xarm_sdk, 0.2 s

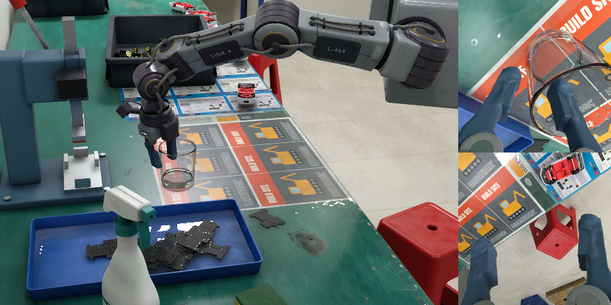R 447 -211 361, 0 0 -100, 0 -100 0, 72. L 519 235 80, -9 -13 -99, -57 -81 15, 25. Base. Camera 198 1383 713, 14 -88 -46, -98 -17 3
right.set_servo_cartesian([446.7, -211.0, 360.9, 180.0, 0.0, 0.0])
right.set_gripper_position(850)
left.set_servo_cartesian([518.8, 234.5, 80.0, 171.1, -0.1, -35.4])
left.set_gripper_position(291)
base.move(0.0, 0.0, 0.0)

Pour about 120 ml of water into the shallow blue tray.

right.set_servo_cartesian([446.8, -210.9, 361.0, 180.0, 0.0, 0.0])
left.set_servo_cartesian([519.1, 235.2, 80.5, 171.0, -0.1, -35.3])
left.set_gripper_position(342)
base.move(-0.2, 0.1, 0.0)
